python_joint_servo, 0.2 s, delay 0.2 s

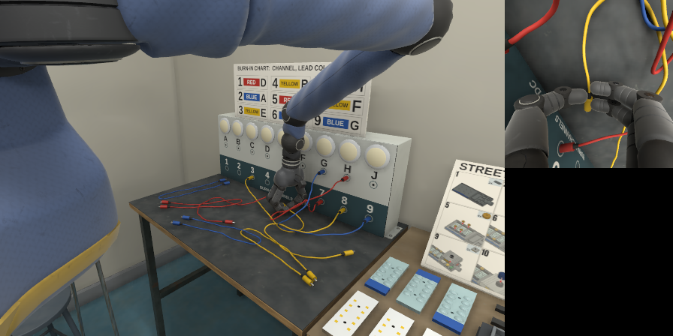R joints 94 41 -123 94 -52 -1 10, 808 -298 14, 9 8 -99, -67 74 0, 3, tips 0 -14 156, 15 11 157, -15 14 158. Torso joints 780. Base. Camera -148 -495 511, 89 31 -33, 32 -95 -1
arm.servo_j([1.637, 0.721, -2.154, 1.635, -0.914, -0.015, 0.166])
arm.gripper.move(0.003)
arm.move_thumb(0.000, -0.014, 0.156)
arm.move_index(0.015, 0.011, 0.157)
arm.move_middle(-0.015, 0.014, 0.158)
torso.move(0.780)
base.move(0.000, 0.000, 0.000)

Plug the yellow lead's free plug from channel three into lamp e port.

arm.servo_j([1.653, 0.729, -2.147, 1.648, -0.932, -0.008, 0.170])
arm.gripper.move(0.000)
arm.move_thumb(0.000, -0.012, 0.156)
arm.move_index(0.015, 0.010, 0.158)
arm.move_middle(-0.015, 0.009, 0.158)
base.move(0.000, 0.000, 0.001)
